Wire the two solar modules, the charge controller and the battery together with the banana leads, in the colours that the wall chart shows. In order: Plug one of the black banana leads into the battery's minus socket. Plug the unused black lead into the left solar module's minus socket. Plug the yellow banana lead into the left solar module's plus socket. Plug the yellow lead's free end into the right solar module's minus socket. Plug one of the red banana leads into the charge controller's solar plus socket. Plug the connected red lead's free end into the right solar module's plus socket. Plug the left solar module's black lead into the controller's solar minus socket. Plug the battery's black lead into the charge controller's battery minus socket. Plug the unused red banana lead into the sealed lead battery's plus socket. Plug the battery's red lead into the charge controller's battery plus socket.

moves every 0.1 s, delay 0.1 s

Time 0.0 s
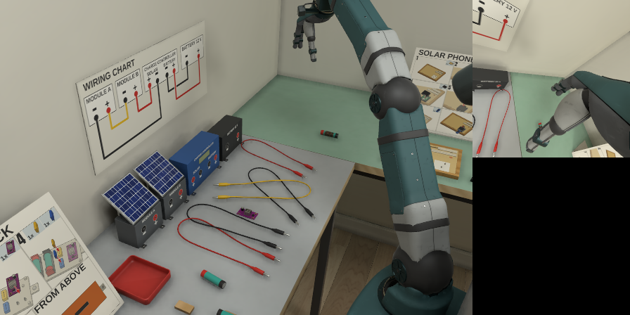C534 R555613553501600500473500596096t515488623i521606624m504606625e587604451

hold
Rm500498500
Ri498500500m500481499
Ri496500500m500456485
Ri495500500m501444462
Ri496500500m502457456
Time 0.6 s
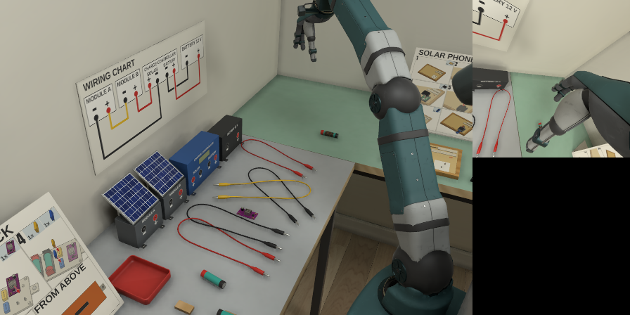C534 R555613553501600500473500596087t515488623i519605624m504575619e587604451

Rm502480467
hold
Rm501498493
Rm500500495
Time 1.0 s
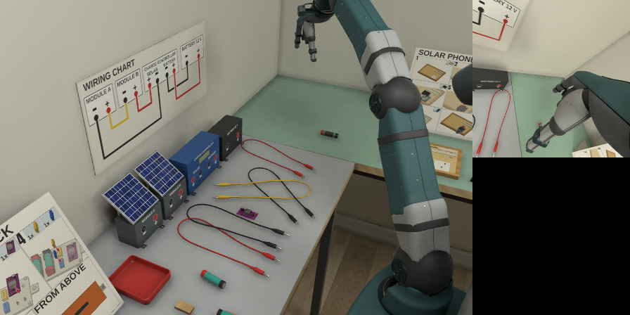C534 R555613553501600500473500596072t515488623i516605624m506544579e587604451

R500498500
R500494500e500495500
R500489500e500488499
R500484500e500481499
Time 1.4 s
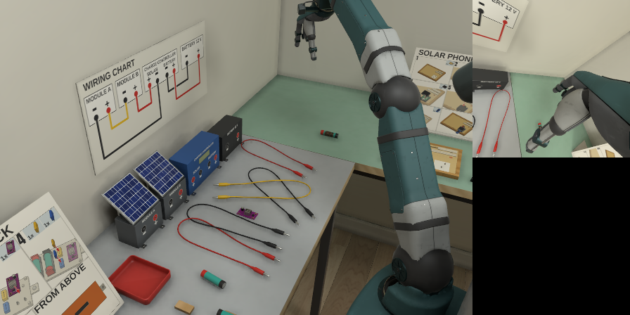C534 R555611553501600500473500596072t515488623i516605624m506544574e587604452

R500480500e500480500
R500475500e499482504
R500474500e498484506
R500477500e499482503
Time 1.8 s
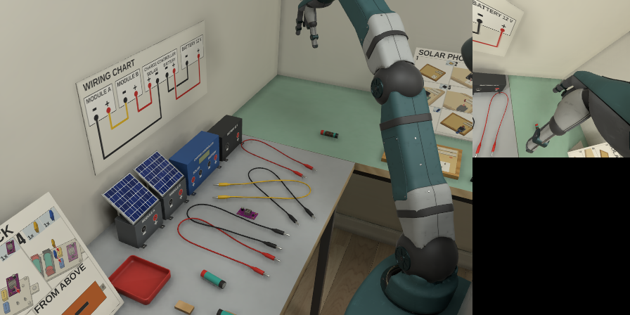C534 R555602553500600500473500596072t515488623i516605624m506544574e587596452

R500479500e500480501
R500480500e500479499
R500480500e500479499
R500479500e500480500
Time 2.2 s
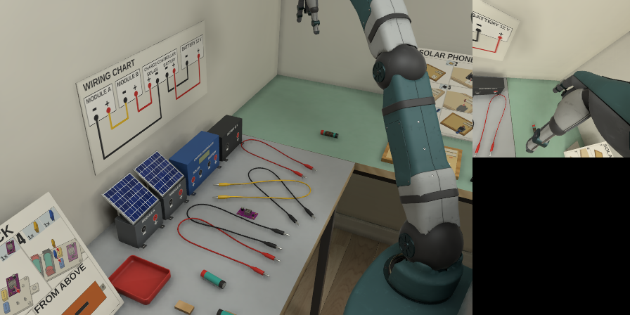C534 R555593553501600500473500596072t515488623i516605624m506544574e587588453

R500479500e500479500
R500479500e500478500
R500479500e500478500
R500480500e500478499
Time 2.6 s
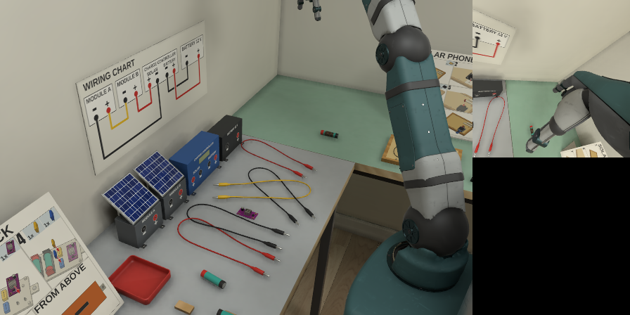C534 R555583553501600500473500596072t515488623i516605624m506544574e587579453

R500480500e500478499
R500478500e500479500
R500478500e500480501
R500480500e500479500
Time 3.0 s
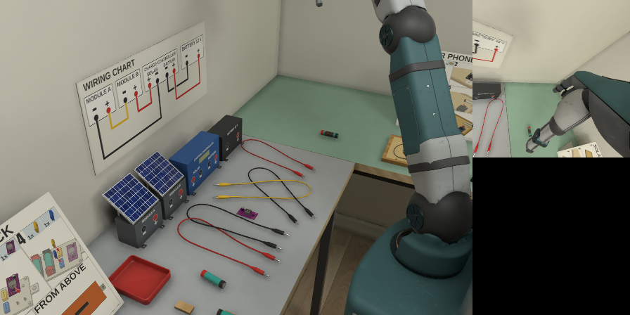C534 R555574553501600500473500596072t515488623i516605624m506544574e587570453

R500480500e500479500
R500479500e500479500
R500480500e500478499
R500483500e501476496
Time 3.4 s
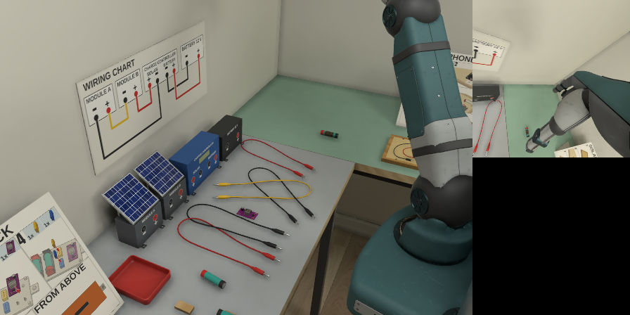C534 R555566553501600500473500596072t515488623i516605624m506544574e587561453

R500488500e502477494
R500494500e501487496
hold
hold
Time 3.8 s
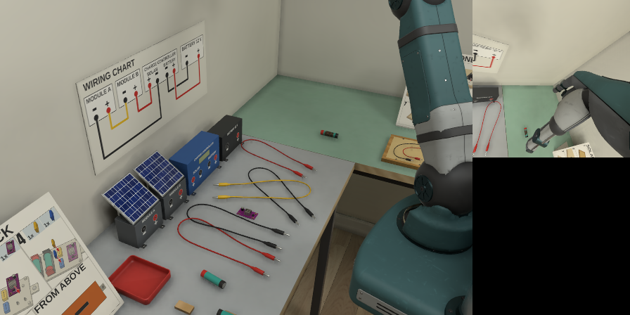C534 R555562553501600500473500596072t515488623i516605624m506544574e587552451

hold
hold
R501501499500499499500t500501501i500498501
R504507497498495495500t500512502i500484500
R509514493495489491500
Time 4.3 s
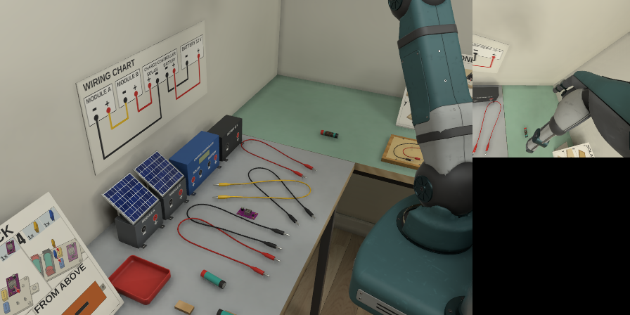C534 R555562553501600500472500596072t515488623i516605624m506544574e587552451

R514523489492483486500t500514501
R519530485490477482500i500489486
R523536482487471480500i500488484
R526541479484466480500t500501497i501490485
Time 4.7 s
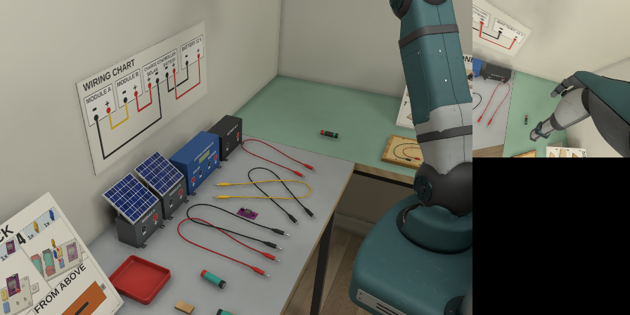C534 R562571548521597493452517586047t515503626i516587622m506544574e588552451

R528545478483463482500t500505493i501491493
R529545477482462485500t500510485i501490498
R530544476480462488500t500511484i500495500
R530544476479461491500t501510487i501495500
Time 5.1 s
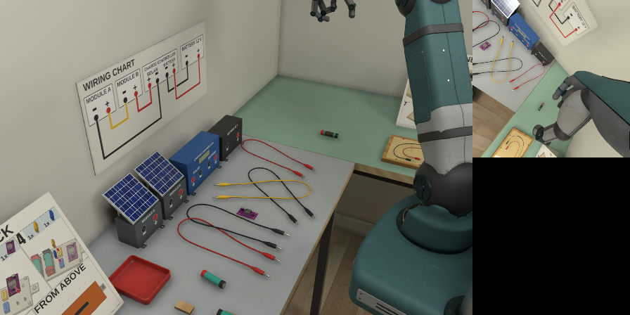C534 R575589539551586491425549544034t516510619i517572607m506544574e590551450

R531546476479461495500t501509494
R532546475478461499500t501510498
R533545475477462503500t500502499
R534545476476463507500t500505498i501493497m500500498
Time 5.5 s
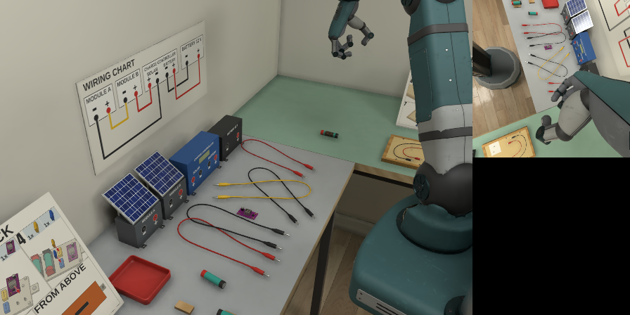C534 R588608529561579500422560481019t517522607i518568607m506544574e593551450

R536546476476464511500t501502500i500499500m500499500
R535546476476467515500
R532542478478472517500i499501501m500500501
R528537482482477518500t500501500i499502501
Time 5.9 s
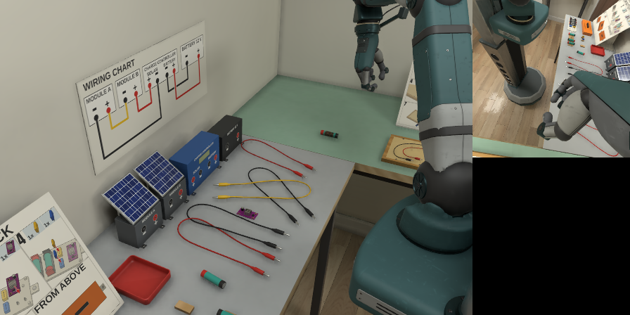C534 R603628519548588500441532426013t517526606i518565607m506543574e597554455

R522529486486483516500
R515521489490489512500
R507511494494494507500
hold
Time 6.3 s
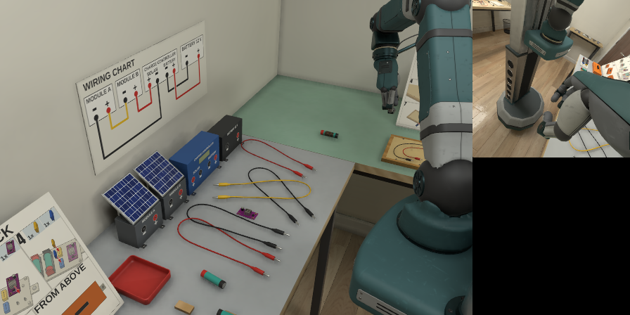C534 R613641512527596490459503409014t517527606i517567608m506544574e603559461

R499500500
hold
hold
B500500505
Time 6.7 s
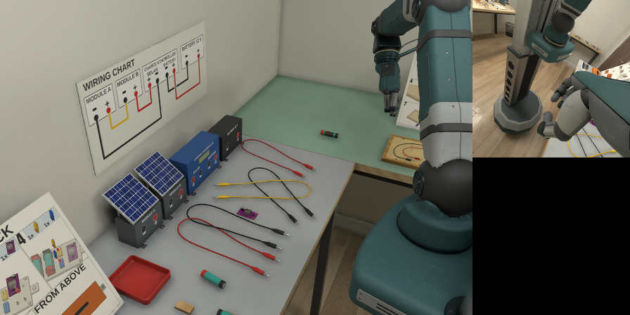C534 R613642511525596489461500408014t517527606i517567608m506544574e603560462

B500500513
B500500523
R499500500 B500500533
B500500542
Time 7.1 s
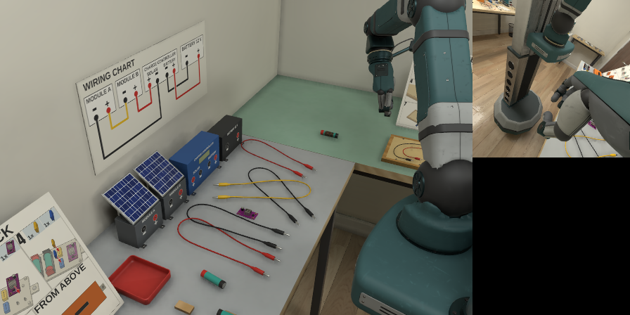C534 R608642511526596490465500406014t517527606i517567608m506544574e601560462

B500500550
B500500557
R499500500 B500500563
B500500569
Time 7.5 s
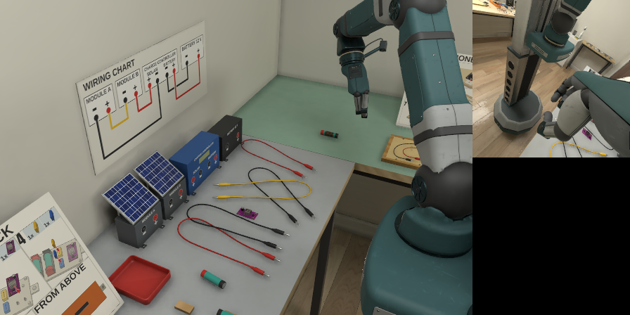C534 R589642509527596494480500402014t517527606i517567608m506544574e591560459

B500500574
B500500578
B500500581
B500500583
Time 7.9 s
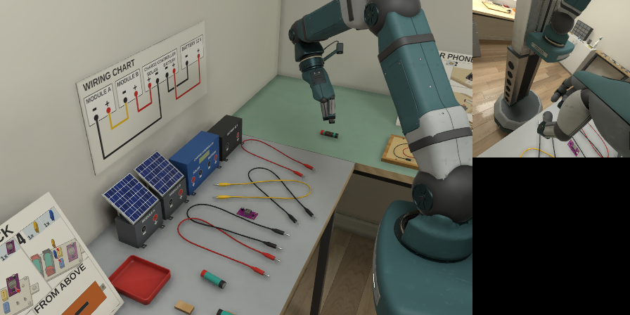C534 R564642501528596500502500400014t517527606i517567608m506544574e578560454

B500500583
B500500582
B500500580
B500500577
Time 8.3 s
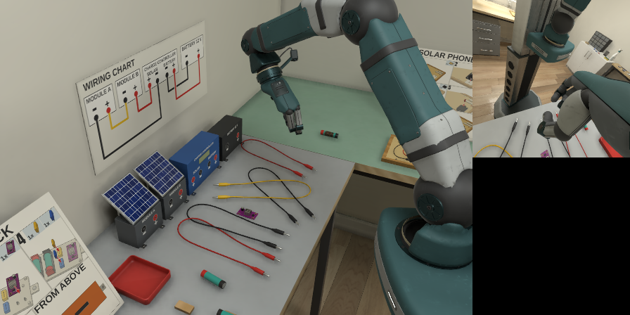C534 R539642486527596507527500404014t517527606i517567608m506544574e564560443

B500500573
B500500568
B500500562
B500500555
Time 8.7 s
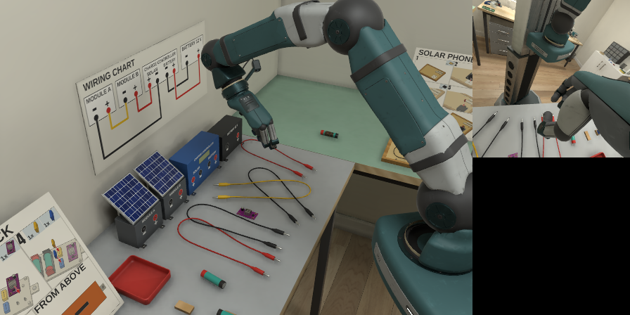C534 R522642469525596513547500411014t517527606i517567608m506544574e555560432

B500500547
B500500539
B500500530
R501500501 B500500520
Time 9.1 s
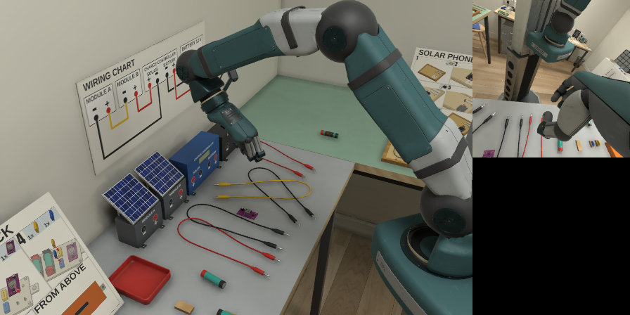C534 R512642456523596516558500418014t517527606i517567608m506544574e550560423

B500500511
B503500503
B513500500
B527500499
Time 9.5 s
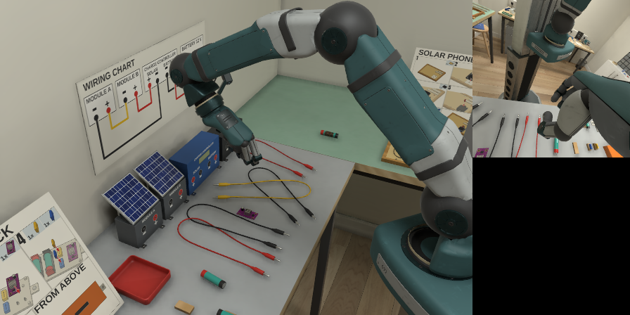C534 R510642453522596516560500420014t517527606i517567608m506544574e548560420

B541500499
B551500499
R499500500 B558500500
B562500500
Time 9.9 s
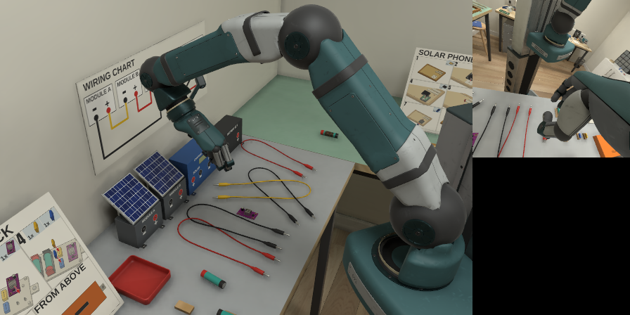C534 R493642447522596516560500420014t517527606i517567608m506544574e534560415

B561500500
B557500500
B549500500
B538500499
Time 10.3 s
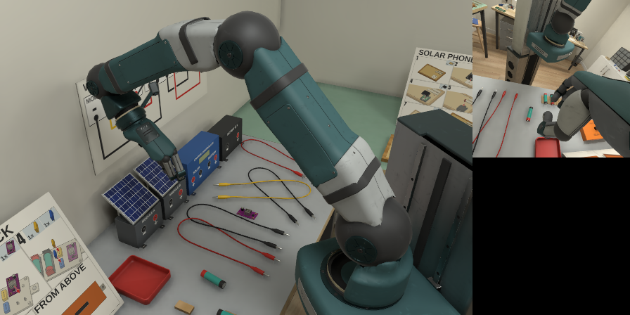C534 R469642438522596516560500420014t517527606i517567608m506544574e510560406

B524500499
B511500499
B502500493
B499500481
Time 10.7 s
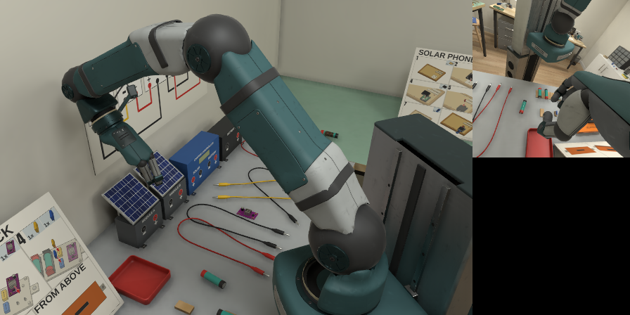C534 R461642435522596516560500420014t517527606i517567608m506544574e499560402

B499500466
R500500501 B500500453
B500500442
R501500501 B500500434
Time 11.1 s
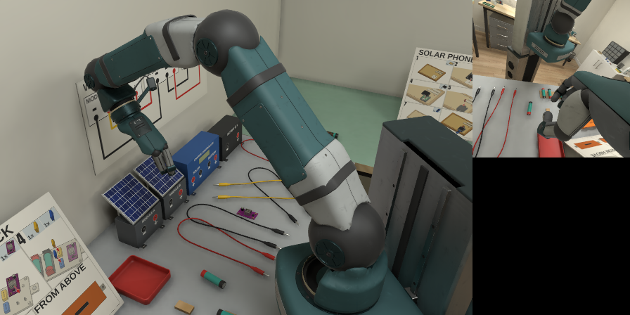C534 R469642446524596514551500414014t517527606i517567608m506544574e502560408

B500500428
B500500425
B500500425
B500500427
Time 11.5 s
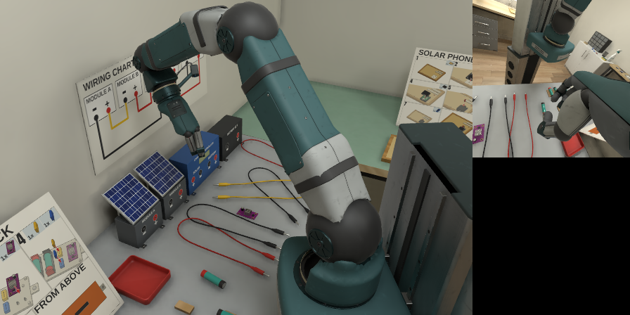C534 R486642465526596508531500405014t517527606i517567608m506544574e510560420

B500500432
B500500440
B500500451
B500500463
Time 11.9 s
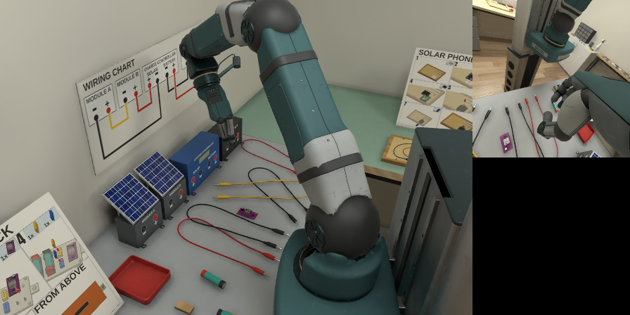C534 R505642478527596503512500401014t517527606i517567608m506544574e520560429

B500500477
B500500490
R498500499
hold
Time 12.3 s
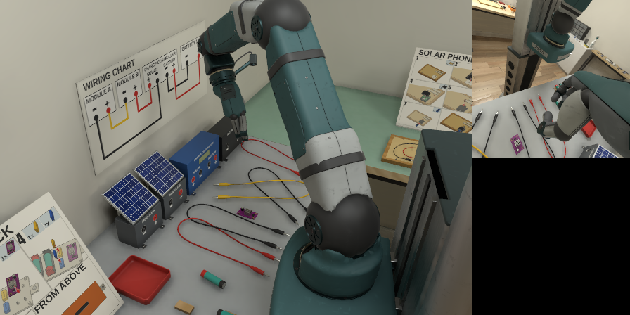C534 R511642481527596501506500400014t517527606i517567608m506544574e524560432

hold
hold
R511503502500503500500
R523506504500506500500
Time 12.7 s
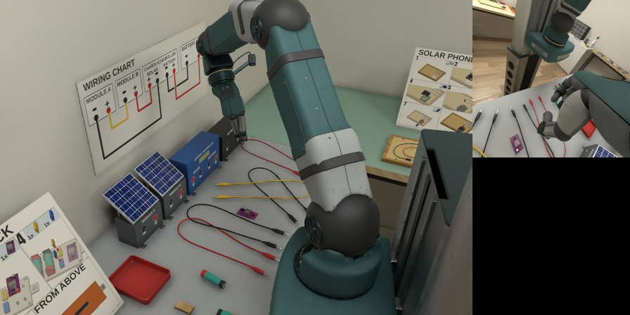C534 R511642481528596501506500400014t517527606i517567608m506544574e524560432

R535509506500509500500
R544512508500512500500
R553517509500514500500
R557522510500516500500
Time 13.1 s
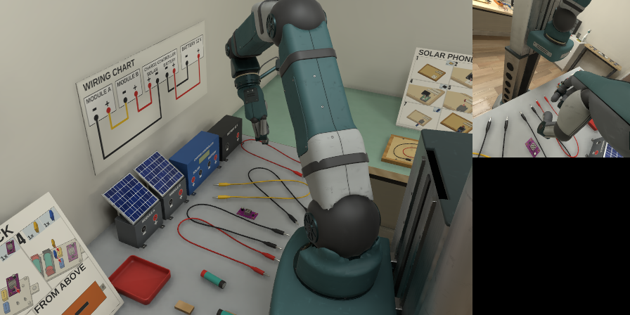C534 R527647484527596497491500400014t517527606i517567608m506544574e531560435

R553532509500515500500
R545543508501513499500
R530553505501509499500
R516560503501505500500
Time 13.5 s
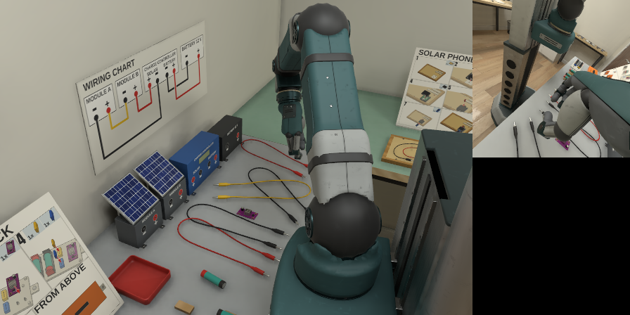C534 R550663487526596491470500405014t517527606i517567608m506544574e543566443

R506564502
R500562501
R499553500500500500500
R499543499
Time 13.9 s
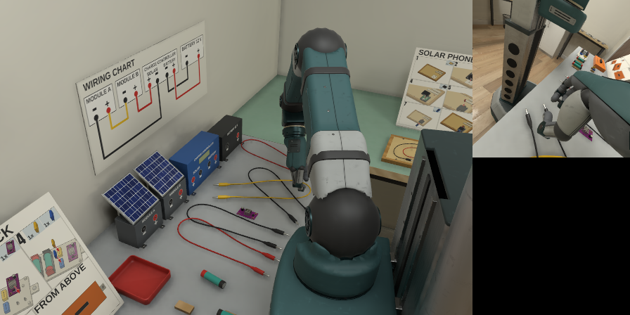C534 R552689488526596491467499405014t517527606i517567608m506544574e546580453

R499530500501500500500
R499520500
R500509500
hold
